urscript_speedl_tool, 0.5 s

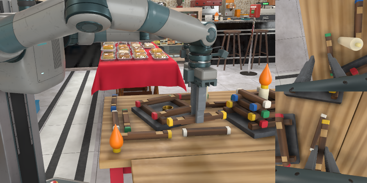R 181 335 783, 0 100 0, 25 0 -97, 21. L 235 345 1217, 0 100 0, 11 0 -99, 46. Base. Camera 1213, -1 30 95, 100 2 0

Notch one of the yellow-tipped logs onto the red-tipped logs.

speedl(in_tool([0.041, -0.142, -0.017, 0.00, -0.01, -1.11]), a=5) # right
rq_move(255) # right
speedl(in_tool([0.000, 0.000, 0.000, 0.00, 0.00, 0.00]), a=5) # left
rq_move(163) # left
set_base([0.000, 0.000, 0.000])
